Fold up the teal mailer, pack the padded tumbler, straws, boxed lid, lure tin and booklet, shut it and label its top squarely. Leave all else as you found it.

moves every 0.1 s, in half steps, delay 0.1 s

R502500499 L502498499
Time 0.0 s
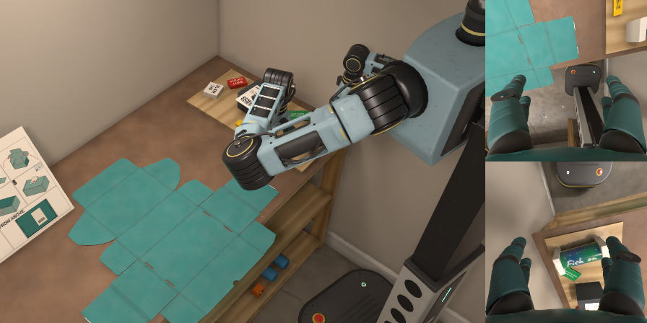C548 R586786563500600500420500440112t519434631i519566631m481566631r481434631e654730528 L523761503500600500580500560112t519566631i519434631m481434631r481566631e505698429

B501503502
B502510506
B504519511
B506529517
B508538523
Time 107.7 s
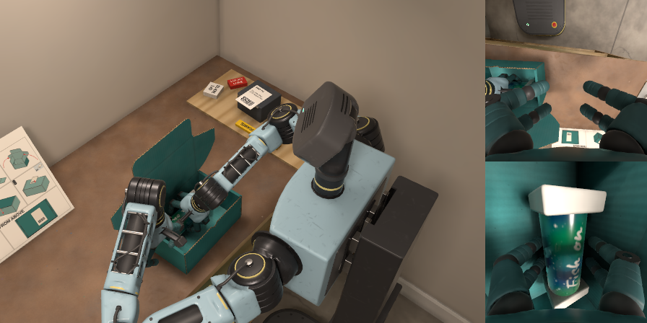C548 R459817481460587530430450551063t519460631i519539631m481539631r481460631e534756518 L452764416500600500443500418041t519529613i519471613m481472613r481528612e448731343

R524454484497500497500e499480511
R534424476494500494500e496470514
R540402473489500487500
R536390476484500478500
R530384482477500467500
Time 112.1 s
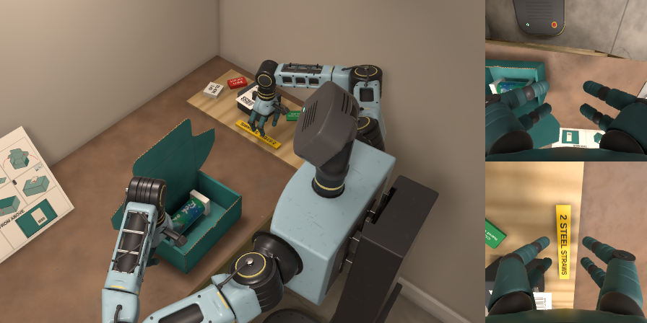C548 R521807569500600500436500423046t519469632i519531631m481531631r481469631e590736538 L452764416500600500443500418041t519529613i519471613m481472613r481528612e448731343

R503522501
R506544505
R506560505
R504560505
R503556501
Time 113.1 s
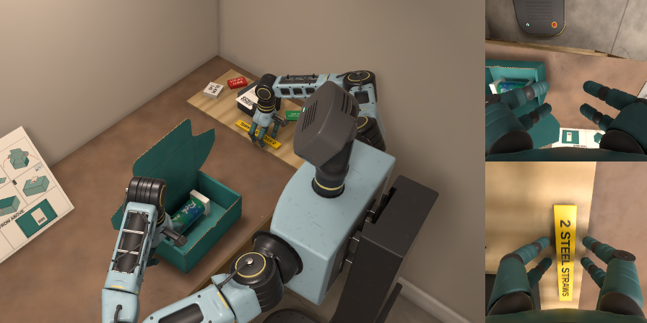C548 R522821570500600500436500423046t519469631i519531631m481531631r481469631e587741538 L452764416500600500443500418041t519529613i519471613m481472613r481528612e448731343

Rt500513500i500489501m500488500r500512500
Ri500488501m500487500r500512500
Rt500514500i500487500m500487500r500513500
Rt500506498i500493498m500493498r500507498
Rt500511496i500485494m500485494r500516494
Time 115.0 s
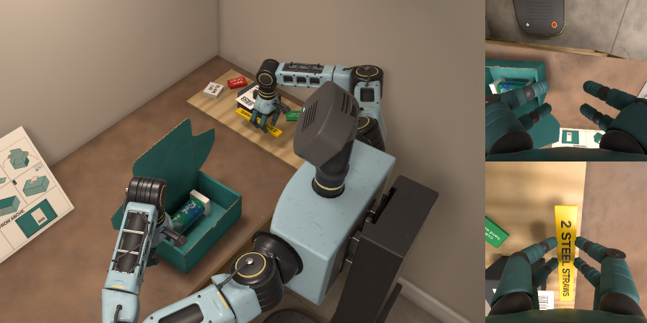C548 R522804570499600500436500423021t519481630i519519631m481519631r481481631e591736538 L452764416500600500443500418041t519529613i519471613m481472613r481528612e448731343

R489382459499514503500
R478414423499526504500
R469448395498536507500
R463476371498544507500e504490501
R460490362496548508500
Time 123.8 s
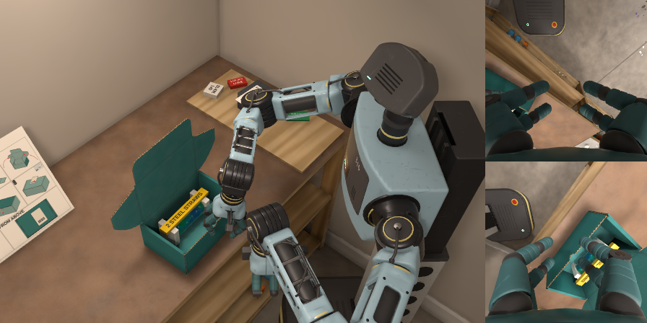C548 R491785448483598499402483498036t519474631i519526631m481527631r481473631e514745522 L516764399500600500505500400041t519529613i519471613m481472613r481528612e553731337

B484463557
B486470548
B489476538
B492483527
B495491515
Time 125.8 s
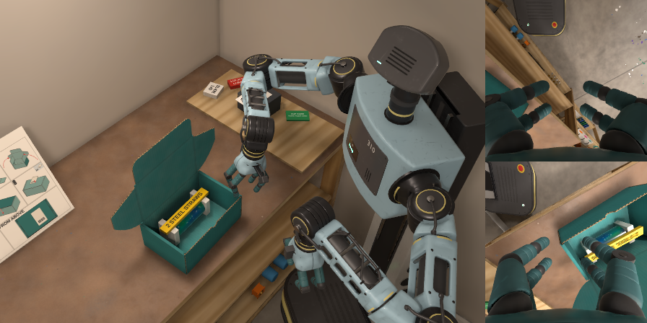C548 R504784486484599496410484459047t519468631i519531631m481531631r481469631e515744561 L536764402500600500525500403041t519529613i519471613m481472613r481528612e589731351

R511498654508478498500
R509496653508478498500m500503500r500497500
R507496653508478498500
R502496652508480498500t500497500i500503500m500503500r500497500
R496498652506480498500t500497500
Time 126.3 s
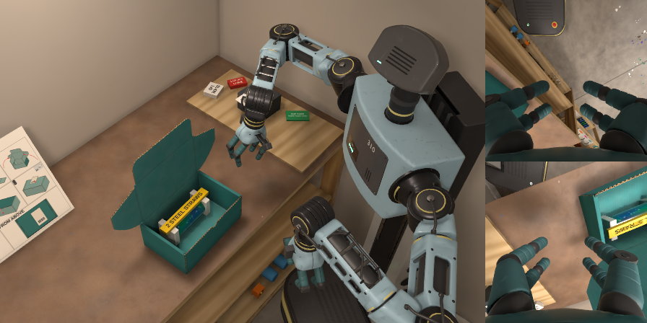C548 R505784516486599498417487446053t519466631i519535631m481535631r481465631e535735587 L536764402500600500525500403041t519529613i519471613m481472613r481528612e589731351

R490498652506480498500
R483500650506478498500
R476498648506478500500t500497500i500504500m500504500r500496500
R469500646506478500500t500497500
R464500646506480500500r500497500e565470507
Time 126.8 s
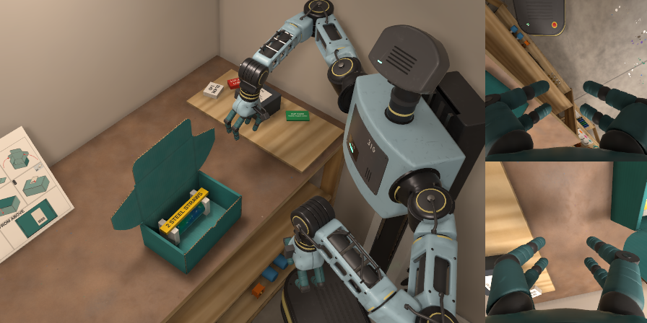C548 R502784545487599499425490434060t519462631i519538631m481538631r481462631e560720599 L536764402500600500525500403041t519529613i519471613m481472613r481528612e588731351

R461500647506480500500
R460500645506480500500t500496500i500503500m500503500r500497500
R460502645508480499500t500497500
R460502645508480498500
R458502644508478499500
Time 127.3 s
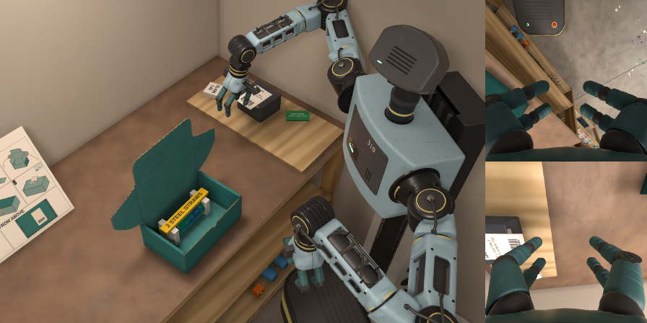C548 R494785573488599500435492424068t519458631i519542631m481542631r481458631e570715600 L536764402500600500525500403041t519529613i519471613m481472613r481528612e588731351

R458502644506478500500t500497500i500504500m500504500r500496500
R458502644506478500500
R459502643506480500500m500503500
R459502641508480499500
R459502641508480499500t500496500i500504500m500504500r500496500
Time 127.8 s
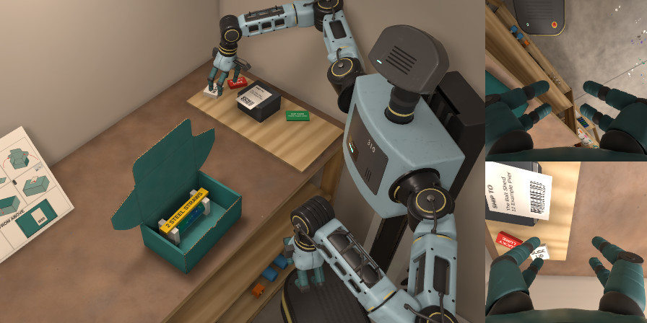C548 R485785601489599502447495416074t519455631i519545631m481545631r481455631e567716600 L536764402500600500525500403041t519529613i519471613m481472613r481528612e588731351

R459504641508478499500
R460514637506480500500
R465542616506482500500
R474574590506486500500
R484604555
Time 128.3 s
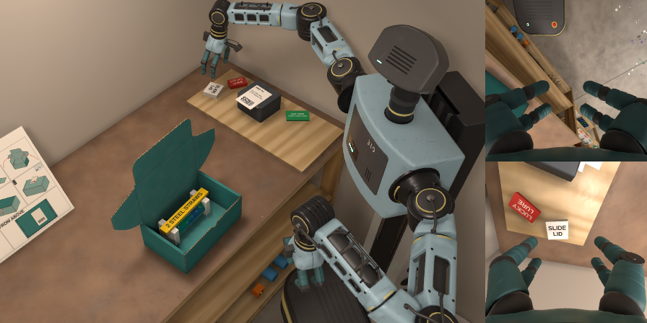C548 R477788627489599502458498409081t519451631i519549631m481549631r481451631e555723598 L536764403500600500525500403041t519529613i519471613m481472613r481528612e588731351

R492616528
R497590509
R500554500
hold
hold
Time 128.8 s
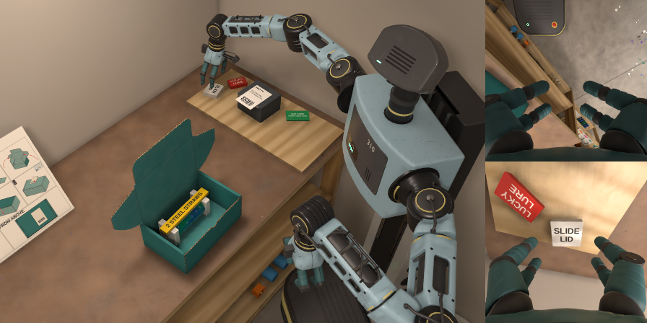C548 R475805633489599504461499408081t519451631i519549631m481549631r481451631e547731595 L536764403500600500525500403041t519529613i519471613m481472613r481528612e588731351

hold
hold
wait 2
R503498495
R502498493
R502498493
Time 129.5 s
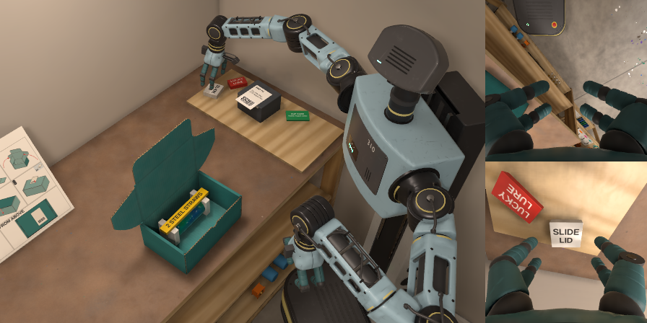C548 R475806632489599505461500408081t519451631i519549631m481549631r481451631e547731595 L536764403500600500525500403041t519529613i519471613m481472613r481528612e588731351

R503498495
hold
hold
hold
R503520501
R503544501500502500500
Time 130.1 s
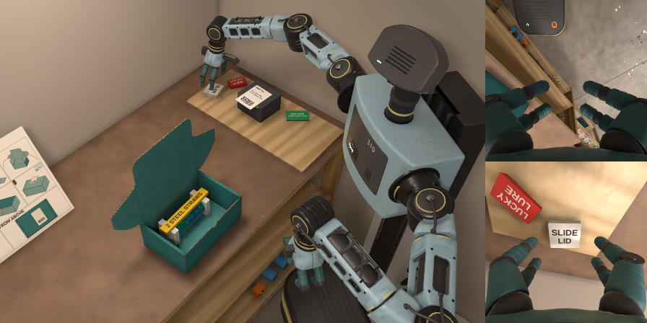C548 R475806632489599505461500408081t519451631i519549631m481549631r481451631e547731595 L536764403500600500525500403041t519529613i519471613m481472613r481528612e588731351

R503558501
R503560501
R502556499
R504550499
R504534499
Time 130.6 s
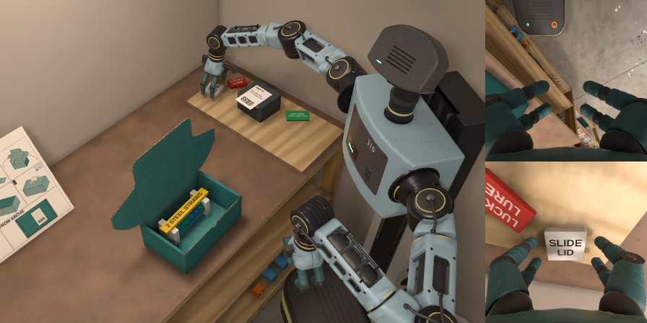C548 R475817632489599504460500408081t519451631i519549631m481549631r481451631e543736592 L536764403500600500525500403041t519529613i519471613m481472613r481528612e588731351

hold
R502506499
Rt500507500i500494500m500494500r500506500
Rt500513500i500488500m500488500r500512500
Rt500512500i500488500
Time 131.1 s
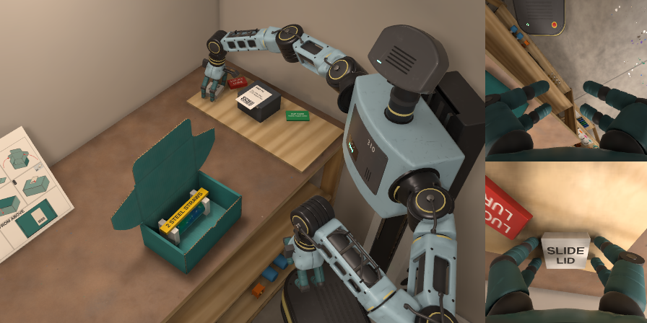C548 R475820632489599505460500408076t519455631i519547631m481547631r481453631e542738591 L536764402500600500525500403041t519529613i519471613m481472613r481528612e588731351

Rt500511500i500488500m500488500r500511500
Rt500501500i500499500m500495500r500505500
Rt500503500i500495500m500495500r500505500
Rt500510499i500484498m500485498r500515498
Rt500518497i500473495m500474495r500525495
Rt500519496i500471494m500472494r500528494
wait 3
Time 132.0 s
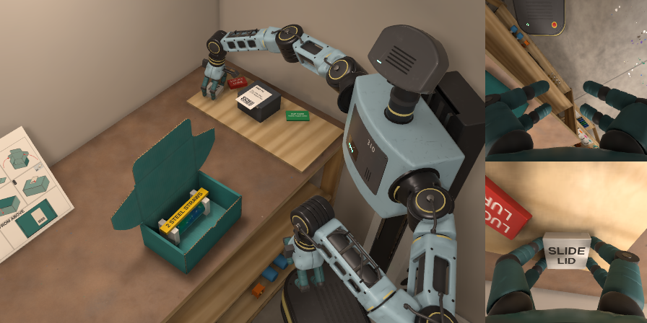C548 R475821632489599505460500408057t519465631i519538631m481537631r481464631e542738591 L536764403500600500525500403041t519529613i519471613m481472613r481528612e588731351

hold
hold
R504496499
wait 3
R502474499
R502446499
R502410499
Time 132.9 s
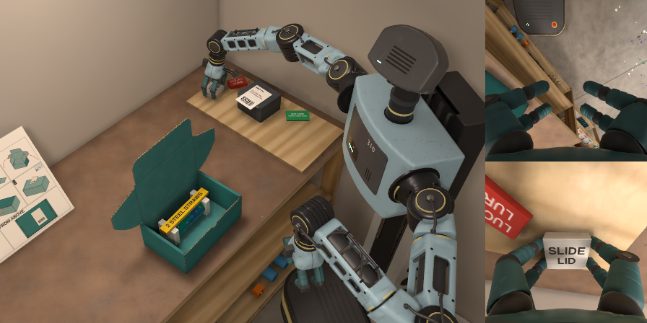C548 R475819632489599505460500408057t519465631i519538631m481537631r481464631e542738591 L536764403500600500525500403041t519529613i519471613m481472613r481528612e588731351

R504384499
R504366499
R505362494
R512372471497502499500
R520392439
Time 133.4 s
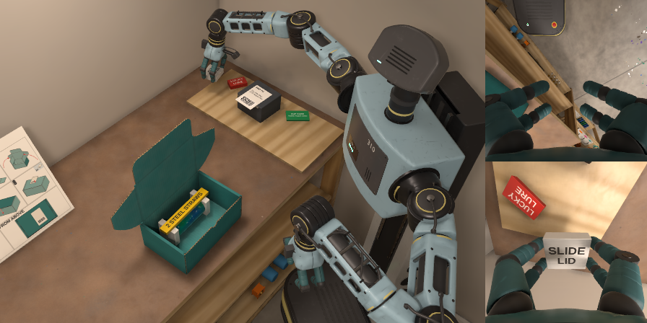C548 R475797632489599505460500408057t519465631i519538631m481537631r481464631e549729596 L536764402500600500525500403041t519529613i519471613m481472613r481528612e588731351

R530426404497504497500e564458522
R540458376497504497500e567466519
R544480360496504495500e561474512
R548492353496504493500e549476508
R546496349494504494500e537480505
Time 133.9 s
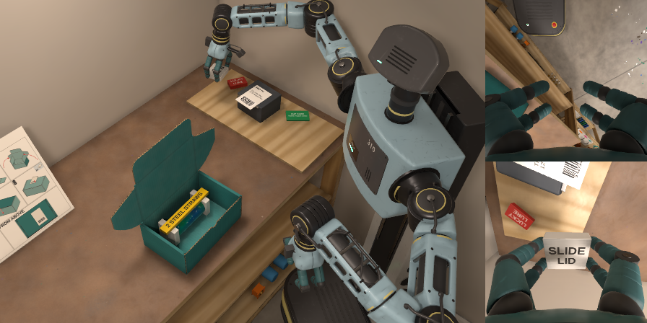C548 R481785613490599505458500409057t519465631i519538631m481537631r481464631e561721599 L536764402500600500525500403041t519529613i519471613m481472613r481528612e588731351

R546496349494506494500
R548496348494506494500
R548496348
R548498348494504494500
R546498349494504494500
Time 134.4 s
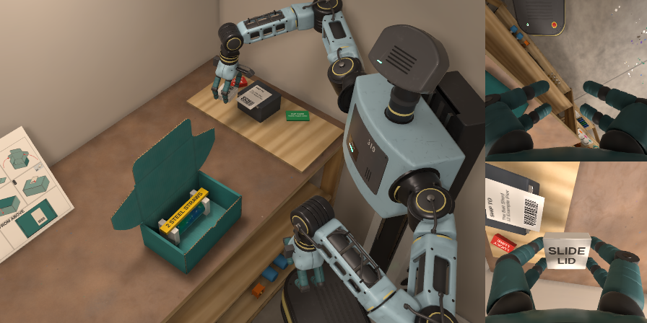C548 R490784584494600503455500411057t519465631i519538631m481537631r481464631e567717600 L536764402500600500525500403041t519529613i519471613m481472613r481528612e588731351

R546496349494506494500
R546496349
R544496349496504495500
R540496349496504493500
R529498348496506493500
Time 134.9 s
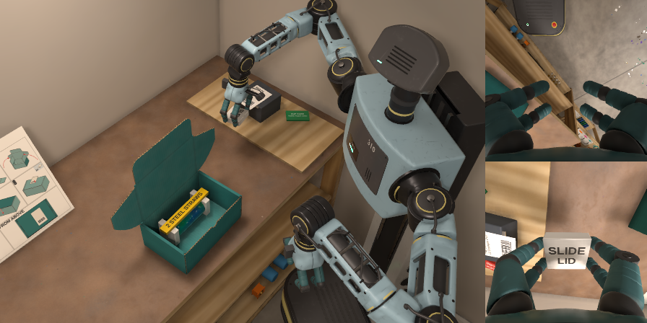C548 R498784555497600501452500412057t519465631i519538631m481537631r481464631e562719599 L536764402500600500525500403041t519529613i519471613m481472613r481528612e588731351

R519498347494506494500
R502500346494506495500
R487500347494504495500e371566432
R467500351496504495500
R454500355496504495500
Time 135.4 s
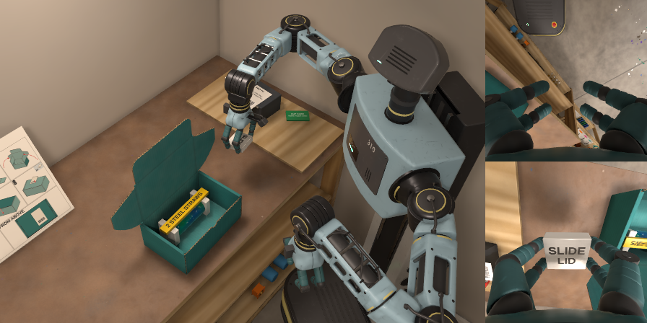C548 R499784523501600499448500414057t519465631i519538631m481537631r481464631e537733589 L536764402500600500525500403041t519529613i519471613m481472613r481528612e588731351

R444500358497504497500
R437500361497506497500
R433500362495506497500
R431502362495506497500
R430502365495504497500
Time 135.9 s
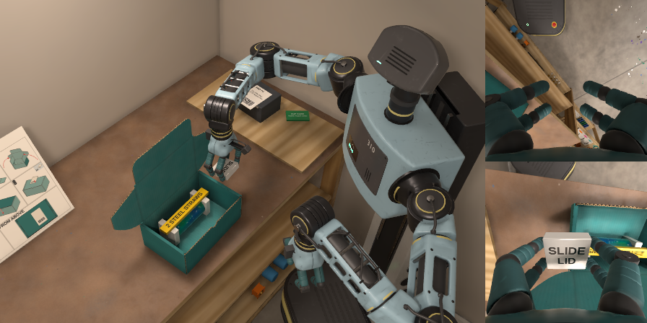C548 R488784499505600497445500416057t519465631i519538631m481537631r481464631e520740571 L536764402500600500525500403041t519529613i519471613m481472613r481528612e588731351

R430504365495504497500
R430502365496504499500
R430506367496504499500
R435516376496504499500
R443528392496504499500
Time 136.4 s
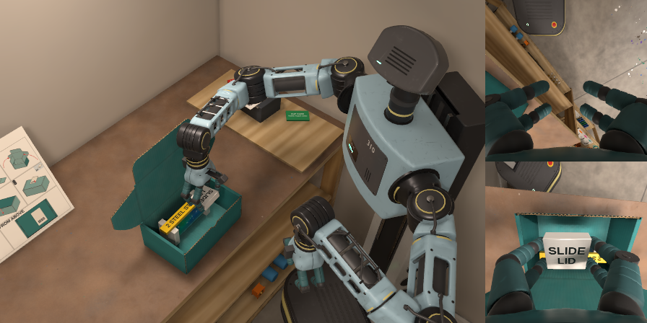C548 R474785472508600495443501418057t519465631i519538631m481537631r481464631e509741543 L536764402500600500525500403041t519529613i519471613m481472613r481528612e588731351

R462528426
R477518461
hold
hold
hold
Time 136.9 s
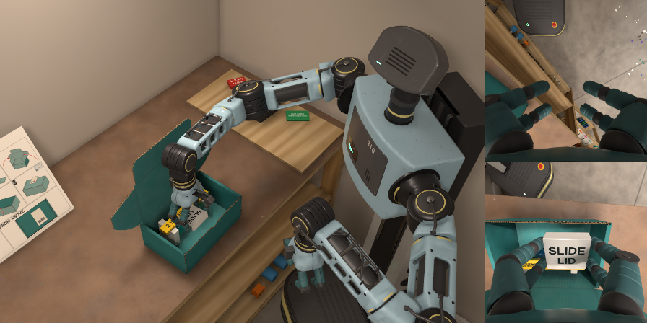C548 R468789460509599494442500419057t519465631i519538631m481537631r481464631e508740526 L536764402500600500525500403041t519529613i519471613m481472613r481528612e589731351

hold
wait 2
R501500504
R502500506
hold
hold
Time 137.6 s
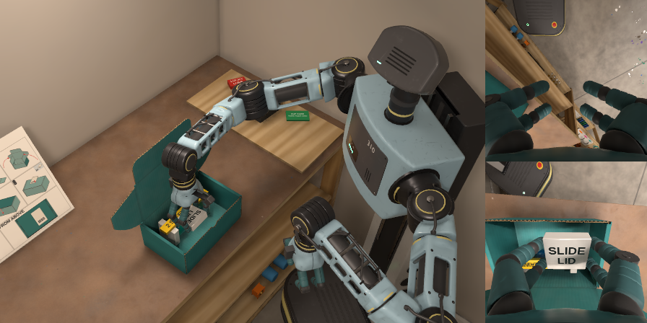C548 R468789460508599494442500419057t519465631i519538631m481537631r481464631e508740526 L536764402500600500525500403041t519529613i519471613m481472613r481528612e589731351

hold
R501534502500502500500
R498568501e505518490
R498602501
R501618502500502500500
R501624502
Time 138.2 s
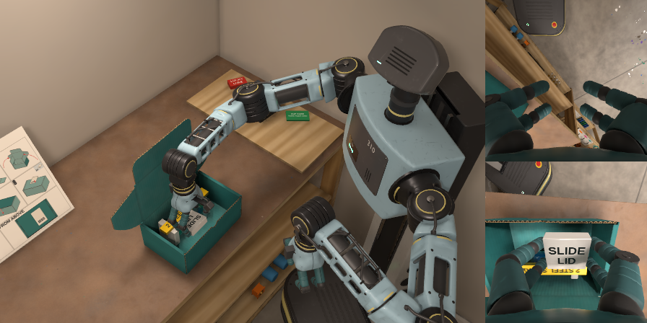C548 R467797460509599494441500419057t519465631i519538631m481537631r481464631e509743525 L536764402500600500525500403041t519529613i519471613m481472613r481528612e589731351

R503622503
R503602503
R503576503
R503546503
Rt500513498i500478496m500479496r500520496
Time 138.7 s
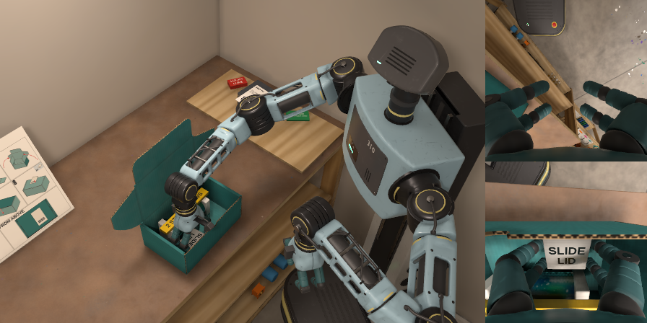C548 R467820460509599494441500419057t519465631i519538631m481537631r481464631e512751520 L536764402500600500525500403041t519529613i519471613m481472613r481528612e589731351

Rt500504499i500493499m500493499r500507499
Rt500499500i500501500m500501500r500499500
Rt500497500i500503500m500503500r500497500
R501500502t500496500i500505500m500505500r500495500
Rt500492500i500507500m500507500r500493500
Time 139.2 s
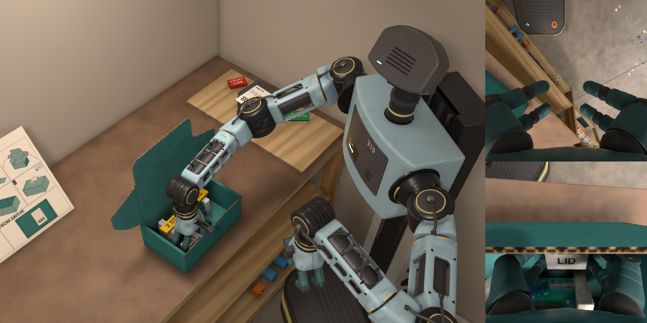C548 R467821460508599494441500419062t519462631i519540631m481539631r481462631e513752520 L536764402500600500525500403041t519529613i519471613m481472613r481528612e589731351

hold
Rt500496500i500502500m500502500r500497500
Ri500499500
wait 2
R503472501
R503442501
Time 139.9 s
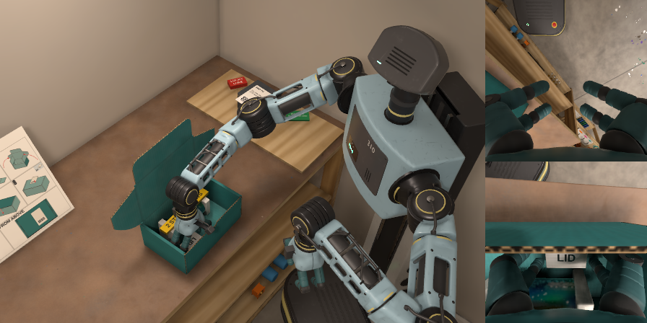C548 R467822460508599494441500419073t519455631i519545631m481545631r481456631e513752520 L536764402500600500525500403041t519529613i519471613m481472613r481528612e589731351

R501404504
R501380504
R503364503e479444519
R505358509
R520370529502502499500
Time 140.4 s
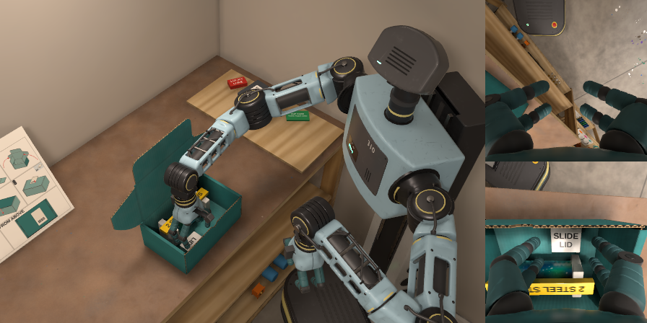C548 R467802460508599493441499420073t519455631i519545631m481545631r481456631e509744526 L536764402500600500525500403041t519529613i519471613m481472613r481528612e589731351

R537390557502506499500
R558426589503510501500
R574458613504512501500
R583482629504514501500
R587492634506514500500
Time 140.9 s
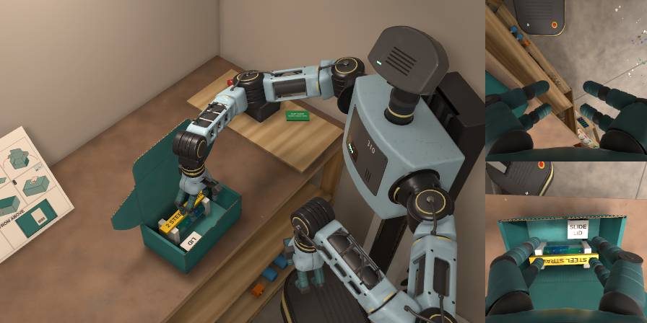C548 R475785473506600494437499422073t519455631i519545631m481545631r481456631e509741546 L536764402500600500525500403041t519529613i519471613m481472613r481528612e589731351

R589496635506514500500
R591496635506514500500t500498501i500502500m500502500r500498500e562490636
R592496637506514498500e574482634
R590498637506514498500r500498500e585470630
R586498638506514498500
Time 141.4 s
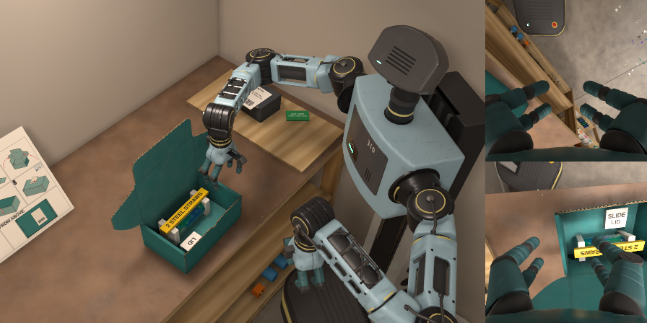C548 R490784496503600496430499428076t519454631i519546631m481546631r481455631e518741568 L536764402500600500525500403041t519529613i519471613m481472613r481528612e589731351

R578498641506516500500
R565498645506516500500
R550498650506516500500
R528500655506516500500
R508500657506516500500t500498500i500502500m500502500r500498500
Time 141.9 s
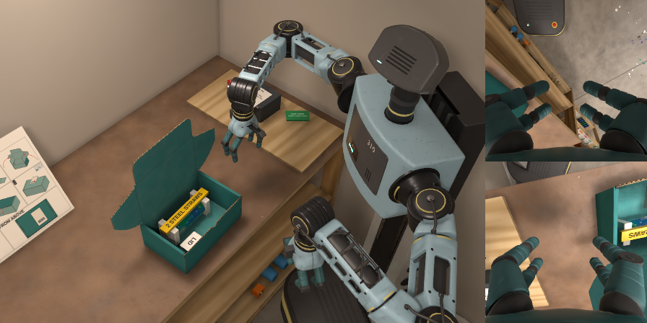C548 R503784523501600498424500435077t519453632i519546631m481546631r481454631e540732591 L536764402500600500525500403041t519529613i519471613m481472613r481528612e589731351

R486502655507516502500
R471502654507516502500i500502500m500502500r500498500
R460502651507514502500
R454502651505514503500
R452502652505514503500e528488504
